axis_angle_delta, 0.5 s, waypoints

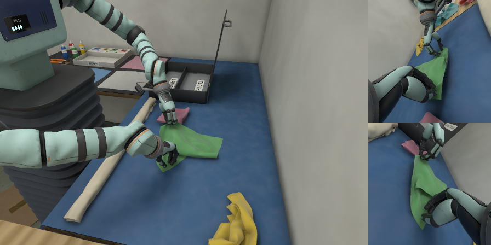R 482 -64 12, 2 3 -100, 50 87 3, 10, tips 13 30 104, 18 53 105, 4 52 105. L 433 108 48, 3 -2 -100, -75 66 -4, 0, tips 13 -35 103, 17 -46 104, 3 -48 104. Base. Camera 662 -528 527, -21 79 -58, 97 25 0

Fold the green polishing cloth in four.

right position: 0.0 -0.1 -0.2; gripper: 1.2; thumb: -0.1 -0.1 0.0; index: 0.0 0.0 0.0; middle: 0.0 0.1 0.0
left position: -0.6 0.8 0.1; rotation: -0.07 0.23 0.97 1.5; thumb: 0.0 -0.8 -0.3; index: 0.0 0.6 -0.2; middle: 0.0 0.2 -0.1
base: 0.0 0.0 0.0
